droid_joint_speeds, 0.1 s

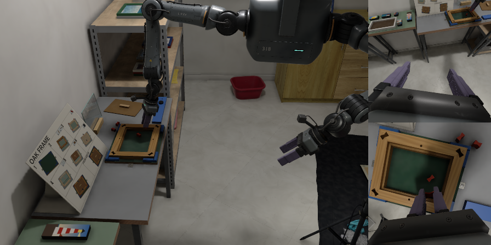R joints 16 103 -91 107 -5 -20 -33, 143 -639 78, 15 -26 -95, -85 -53 1, 22. L joints 77 40 -92 96 -38 13 -136, 522 17 271, 6 -74 -67, -97 11 -22, 94. Torso joints 607. Base. Camera 1530 -115 1061, -81 -19 -56, -21 98 -2

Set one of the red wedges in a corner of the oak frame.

[-0.41, 0.03, -0.55, 0.26, 1.29, 0.02, -1.21, 1.00, 0.00, 0.00, 0.00, 0.00, 0.00, 0.00, 0.00, 0.00, 0.000, 0.000, 0.000, 0.00]
